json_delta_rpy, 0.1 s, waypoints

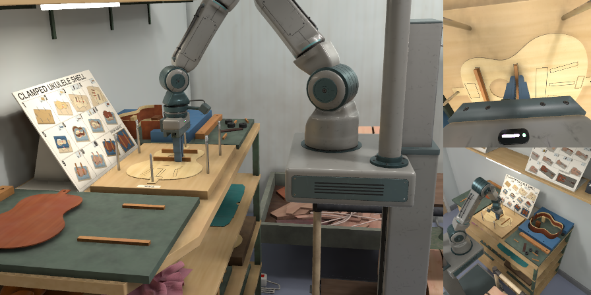R 486 47 920, 0 0 -100, 1 100 0, 6. Base. Camera 81 1357 1346, 20 -94 -28, -98 -20 -4

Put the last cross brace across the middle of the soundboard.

{"arm": {"position": {"x": -0.2, "y": 0.5, "z": 0.5}, "rotation": {"roll": -0.2, "pitch": 0.2, "yaw": 0.5}, "grip": 0.15}, "base": {"forward": 0.5, "left": 0.0, "turn_left": 0.0}}
